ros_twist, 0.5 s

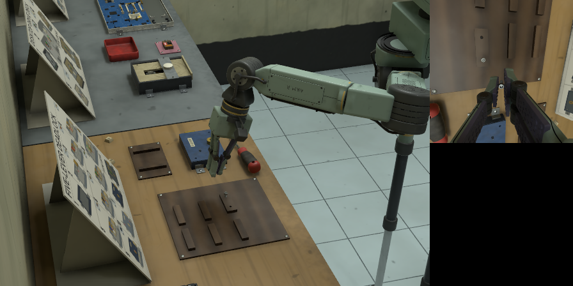R 730 140 81, 30 8 -95, 95 9 30, 8. Base. Camera 982 1520 1063, -15 -82 -55, -98 18 -1

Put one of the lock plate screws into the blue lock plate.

twist: {linear: {x: 0.043, y: -0.201, z: -0.019}, angular: {x: -0.23, y: 0.32, z: 0.43}}
gripper: {position: 0.005}
cmd_vel: {linear: {x: 0.000, y: 0.000}, angular: {z: 0.000}}
